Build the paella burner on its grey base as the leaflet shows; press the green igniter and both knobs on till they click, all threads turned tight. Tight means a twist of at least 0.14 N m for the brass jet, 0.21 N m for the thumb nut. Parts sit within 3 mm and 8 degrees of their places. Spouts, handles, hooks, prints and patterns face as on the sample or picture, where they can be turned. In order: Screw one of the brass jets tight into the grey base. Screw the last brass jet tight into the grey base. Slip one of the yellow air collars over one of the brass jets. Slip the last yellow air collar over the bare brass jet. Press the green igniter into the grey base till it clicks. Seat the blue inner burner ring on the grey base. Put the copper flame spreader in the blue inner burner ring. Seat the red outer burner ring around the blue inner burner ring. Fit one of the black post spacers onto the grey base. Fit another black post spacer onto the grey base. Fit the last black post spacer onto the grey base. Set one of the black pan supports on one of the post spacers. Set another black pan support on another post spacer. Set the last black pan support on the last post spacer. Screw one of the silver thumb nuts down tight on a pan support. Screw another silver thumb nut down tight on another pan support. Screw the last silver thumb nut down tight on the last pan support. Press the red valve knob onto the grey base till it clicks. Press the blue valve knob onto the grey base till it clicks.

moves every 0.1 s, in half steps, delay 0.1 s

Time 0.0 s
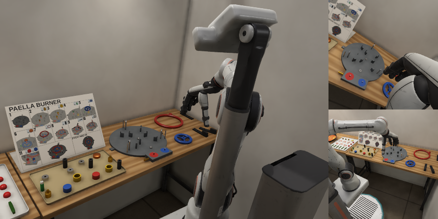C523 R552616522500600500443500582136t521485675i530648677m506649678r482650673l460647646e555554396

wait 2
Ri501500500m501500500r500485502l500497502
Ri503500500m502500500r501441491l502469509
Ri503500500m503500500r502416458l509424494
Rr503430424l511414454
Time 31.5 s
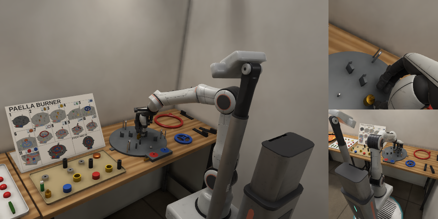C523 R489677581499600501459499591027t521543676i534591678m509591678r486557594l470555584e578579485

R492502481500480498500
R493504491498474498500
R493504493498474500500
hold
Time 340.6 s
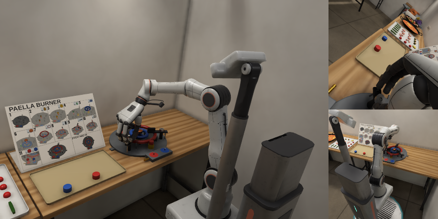C523 R476667541500600500431500428033t520537677i534592678m509591677r486558589l470557580e566582497

R493498469t501508499
R485498471t501511499
R474498478t499513498
R465498487t497515497
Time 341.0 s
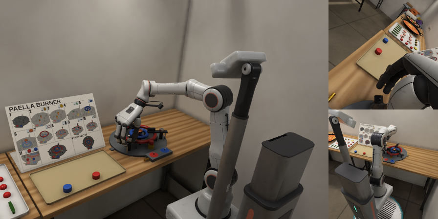C523 R474667535500600500430500428035t527535678i534592678m509591677r486558589l470557580e567582494

R460498504t494515497
R466498521t490513497
R483498534t495502499r500500501l500500501
R501498536t499495501m500501500r500499502l500499502
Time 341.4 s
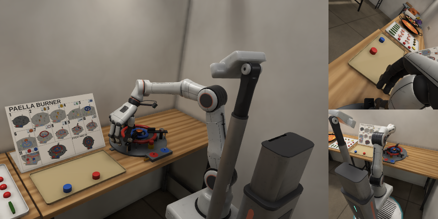C523 R467667537500600500431500428020t521550675i534592678m509591677r486558589l470556580e563583497

R517498531t501492502r500500503l500500502
R526498520t502493502r500500503l500500502
R531498509t503493501r500500502l501500502
R534500501t504488502
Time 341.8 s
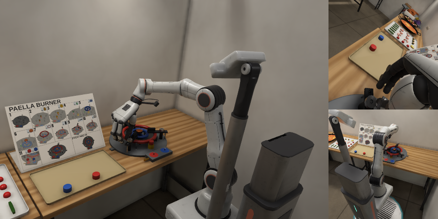C523 R470667543499600500431499428019t517551674i534592678m509592677r486558592l469556583e562584500

R533500491t507485503
R530504481t511485504
R520506474t513492503
R509504471t509499501
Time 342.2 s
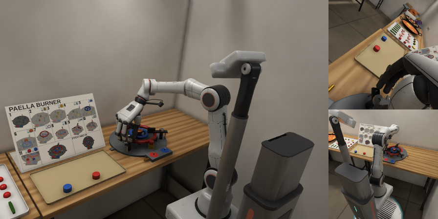C523 R475667541499600500431500428037t521534677i534592678m509592677r486557593l470556584e566582497

R497498470t504503500
R487496471t497506499
R476498478t495508499
R467498489t494507498
